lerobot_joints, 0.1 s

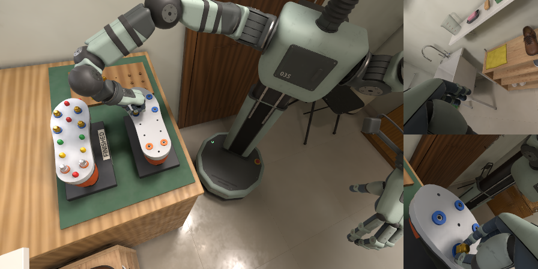R joints 118 42 -5 54 -69 -104 -106, 427 -439 191, 1 0 -100, -80 60 0, 3, tips 12 28 105, 13 52 105, 5 36 62, -8 34 54. L joints 150 21 49 97 56 -18 -17, 546 136 379, 0 0 -100, -100 0 0, 81, tips 13 10 103, 18 -89 104, 3 -89 105, -11 -90 102. Torso joints 811. Base. Camera 750 -158 737, -53 -8 -84, -38 91 15
{"right_j1.pos": 117.9, "right_j2.pos": 41.7, "right_j3.pos": -4.8, "right_j4.pos": 53.7, "right_j5.pos": -69.1, "right_j6.pos": -103.8, "right_j7.pos": -106.1, "right_grip.pos": 4, "right_thumb_x.pos": 12.3, "right_thumb_y.pos": 28.3, "right_thumb_z.pos": 104.6, "right_index_x.pos": 13.0, "right_index_y.pos": 52.5, "right_index_z.pos": 105.4, "right_middle_x.pos": 5.0, "right_middle_y.pos": 36.2, "right_middle_z.pos": 61.5, "right_ring_x.pos": -8.4, "right_ring_y.pos": 34.2, "right_ring_z.pos": 54.2, "left_j1.pos": 150.1, "left_j2.pos": 21.2, "left_j3.pos": 48.9, "left_j4.pos": 97.0, "left_j5.pos": 55.6, "left_j6.pos": -17.5, "left_j7.pos": -16.7, "left_grip.pos": 100, "left_thumb_x.pos": 12.6, "left_thumb_y.pos": 10.3, "left_thumb_z.pos": 103.3, "left_index_x.pos": 17.8, "left_index_y.pos": -89.0, "left_index_z.pos": 104.3, "left_middle_x.pos": 3.3, "left_middle_y.pos": -89.5, "left_middle_z.pos": 105.3, "left_ring_x.pos": -10.6, "left_ring_y.pos": -90.1, "left_ring_z.pos": 102.1, "t1.pos": 810.8, "forward.pos": 0.0, "left.pos": 0.0, "turn_left.pos": 0.0}

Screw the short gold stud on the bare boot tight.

{"right_j1.pos": 122.6, "right_j2.pos": 44.9, "right_j3.pos": -10.0, "right_j4.pos": 57.6, "right_j5.pos": -67.1, "right_j6.pos": -91.9, "right_j7.pos": -93.5, "right_grip.pos": 0, "right_thumb_x.pos": 14.2, "right_thumb_y.pos": 39.8, "right_thumb_z.pos": 101.1, "right_index_x.pos": 14.8, "right_index_y.pos": 41.3, "right_index_z.pos": 102.3, "right_middle_x.pos": 5.8, "right_middle_y.pos": 36.1, "right_middle_z.pos": 59.4, "right_ring_x.pos": -8.4, "right_ring_y.pos": 34.2, "right_ring_z.pos": 52.2, "left_j1.pos": 150.1, "left_j2.pos": 21.2, "left_j3.pos": 48.9, "left_j4.pos": 97.1, "left_j5.pos": 55.6, "left_j6.pos": -17.5, "left_j7.pos": -16.6, "left_grip.pos": 100, "left_thumb_x.pos": 12.6, "left_thumb_y.pos": 10.3, "left_thumb_z.pos": 103.3, "left_index_x.pos": 17.8, "left_index_y.pos": -89.0, "left_index_z.pos": 104.3, "left_middle_x.pos": 3.3, "left_middle_y.pos": -89.5, "left_middle_z.pos": 105.3, "left_ring_x.pos": -10.6, "left_ring_y.pos": -90.1, "left_ring_z.pos": 102.1, "t1.pos": 810.8, "forward.pos": 0.0, "left.pos": 0.0, "turn_left.pos": 0.0}
